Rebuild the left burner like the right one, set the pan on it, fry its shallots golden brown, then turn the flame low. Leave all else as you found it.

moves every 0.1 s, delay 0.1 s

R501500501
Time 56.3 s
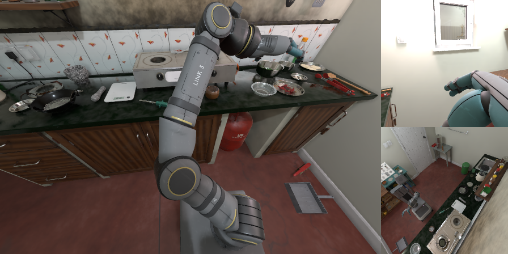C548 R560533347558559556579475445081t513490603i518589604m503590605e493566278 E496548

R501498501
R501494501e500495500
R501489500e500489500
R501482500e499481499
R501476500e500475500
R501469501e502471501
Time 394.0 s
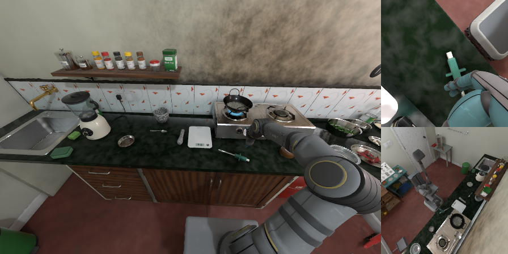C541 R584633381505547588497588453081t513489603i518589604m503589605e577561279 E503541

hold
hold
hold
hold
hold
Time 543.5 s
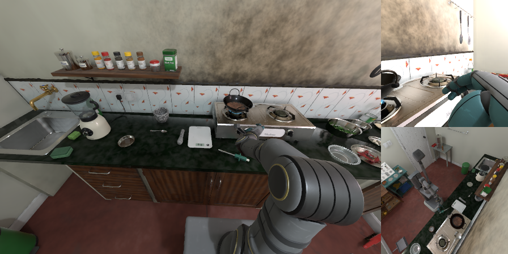C541 R583613378504557582594469516069t512498604i518580605m503581605e548549272 E503541

done
